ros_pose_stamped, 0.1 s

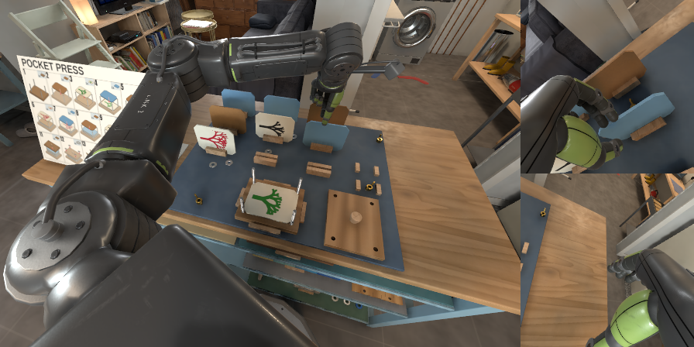R 457 -159 296, 0 0 -100, 100 0 0, 96, tips 15 -12 123, 21 106 124, 4 106 125, -13 107 122, -28 104 102. L 578 197 150, -3 -1 -100, -93 -37 3, 21, tips 15 -29 125, 24 -64 126, 7 -65 125, -10 -41 65, -21 -39 59. Base. Head 38 50. Camera 83 47 485, 50 39 -77, 61 -79 0
right_pose: {position: {x: 0.4573, y: -0.1589, z: 0.2958}, orientation: {x: -0.707, y: -0.707, z: 0.001, w: 0.001}}
right_gripper: {position: 0.0960}
right_thumb: {thumb_x: 0.0149, thumb_y: -0.0120, thumb_z: 0.1231}
right_index: {index_x: 0.0211, index_y: 0.1056, index_z: 0.1242}
right_middle: {middle_x: 0.0039, middle_y: 0.1063, middle_z: 0.1253}
right_ring: {ring_x: -0.0125, ring_y: 0.1067, ring_z: 0.1216}
right_little: {little_x: -0.0281, little_y: 0.1044, little_z: 0.1022}
left_pose: {position: {x: 0.5777, y: 0.1970, z: 0.1496}, orientation: {x: 0.829, y: -0.559, z: -0.010, w: 0.013}}
left_gripper: {position: 0.0207}
left_thumb: {thumb_x: 0.0150, thumb_y: -0.0290, thumb_z: 0.1248}
left_index: {index_x: 0.0239, index_y: -0.0644, index_z: 0.1257}
left_middle: {middle_x: 0.0066, middle_y: -0.0649, middle_z: 0.1252}
left_ring: {ring_x: -0.0100, ring_y: -0.0407, ring_z: 0.0654}
left_little: {little_x: -0.0212, little_y: -0.0392, little_z: 0.0594}
base: {forward: 0.0000, left: 0.0000, turn_left: 0.000}
head: {pan: 0.657, tilt: 0.877}

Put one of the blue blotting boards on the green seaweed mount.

right_pose: {position: {x: 0.4573, y: -0.1588, z: 0.2958}, orientation: {x: -0.707, y: -0.707, z: 0.001, w: 0.001}}
left_pose: {position: {x: 0.6062, y: 0.1937, z: 0.1369}, orientation: {x: 0.830, y: -0.558, z: -0.002, w: 0.002}}
left_thumb: {thumb_x: 0.0152, thumb_y: -0.0289, thumb_z: 0.1248}
left_middle: {middle_x: 0.0064, middle_y: -0.0657, middle_z: 0.1259}
left_ring: {ring_x: -0.0101, ring_y: -0.0408, ring_z: 0.0650}
left_little: {little_x: -0.0208, little_y: -0.0393, little_z: 0.0594}
base: {forward: 0.0001, left: -0.0001, turn_left: 0.000}
